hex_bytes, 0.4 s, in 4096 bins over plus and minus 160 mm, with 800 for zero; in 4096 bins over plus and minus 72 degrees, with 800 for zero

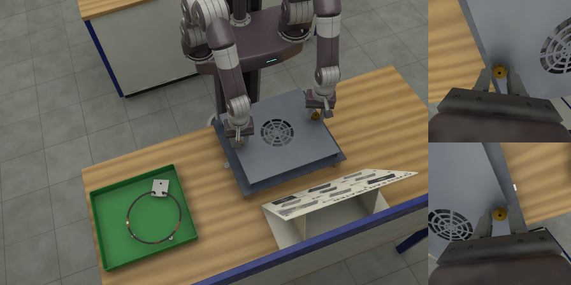R 9 1129 665, 0 100 1, -99 0 -11, 35. L 290 1129 766, 0 100 0, -99 0 10, 35. Base. Camera 1277, -6 86 51, 100 7 0

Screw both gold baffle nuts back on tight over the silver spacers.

8058077FE8007F5830FFF7FE8048097FD7FE82DFFF800800800
